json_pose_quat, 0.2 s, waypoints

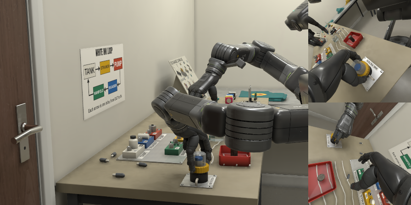R 436 -154 153, 0 0 -100, 76 65 0, 80, tips 15 -1 125, 24 94 125, 6 94 126, -10 40 66, -22 39 60. L 450 86 51, -6 3 -100, 49 87 0, 50, tips 15 -15 124, 24 -79 125, 6 -79 125, -10 -43 56, -22 -42 51. Base. Camera 427 1301 445, 12 -98 -17, -99 -12 -2
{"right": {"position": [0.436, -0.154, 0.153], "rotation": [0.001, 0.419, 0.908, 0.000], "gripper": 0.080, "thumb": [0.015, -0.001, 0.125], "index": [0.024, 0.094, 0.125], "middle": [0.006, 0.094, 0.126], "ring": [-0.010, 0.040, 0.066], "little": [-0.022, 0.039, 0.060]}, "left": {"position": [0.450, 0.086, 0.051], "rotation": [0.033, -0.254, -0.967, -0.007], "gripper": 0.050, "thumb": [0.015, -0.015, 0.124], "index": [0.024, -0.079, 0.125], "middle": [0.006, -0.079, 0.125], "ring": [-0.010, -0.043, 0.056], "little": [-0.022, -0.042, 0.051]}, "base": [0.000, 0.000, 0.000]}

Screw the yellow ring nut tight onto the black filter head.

{"right": {"position": [0.435, -0.154, 0.153], "little": [-0.021, 0.039, 0.060]}, "left": {"position": [0.449, 0.085, 0.052], "rotation": [0.032, -0.405, -0.914, -0.012], "gripper": 0.035, "thumb": [0.017, -0.052, 0.113], "index": [0.022, -0.059, 0.121], "middle": [0.005, -0.061, 0.120], "little": [-0.021, -0.042, 0.051]}}
